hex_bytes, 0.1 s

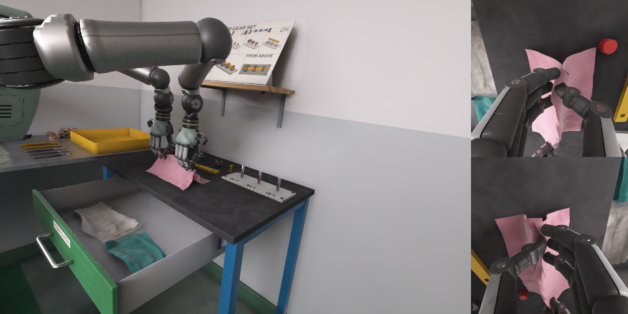R -149 284 871, -1 100 -1, -65 -1 -76, 0, tips 0 -13 143, 23 -2 144, 0 4 148, -23 -4 144. L -282 284 985, -2 100 1, 67 1 75, 0, tips 0 16 143, 23 5 144, 0 -1 147, -23 4 144. Base. Camera 1153, 3 25 97, 99 -11 0

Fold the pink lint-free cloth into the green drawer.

7FE7FF7DB800800800FFF8008008008008008008008008008008008007FF8077DA800800800FEE800800800800800800800800800800800800800800800
